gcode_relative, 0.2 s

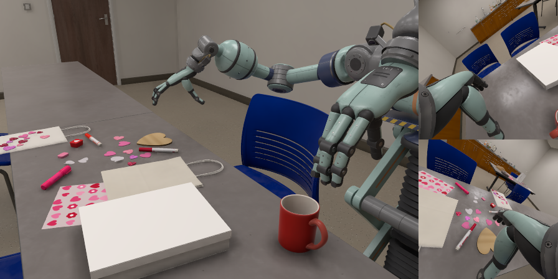R 452 -643 155, 0 2 -100, 84 -54 -2, 96, tips 15 -35 108, 21 128 109, 4 129 110, -13 129 106. L 545 109 275, 0 0 -100, -100 0 0, 96, tips 15 12 123, 21 -106 124, 4 -106 125, -13 -107 122. Camera 931 378 480, -47 -80 -37, -86 51 -1

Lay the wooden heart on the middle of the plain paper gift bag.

T1 G91 G1 X14.6 Y-32.7 Z-26.4 A0.2 B0.1 C-6.1 S96.0
T2 G91 G1 X-0.8 Y13.1 Z-0.1
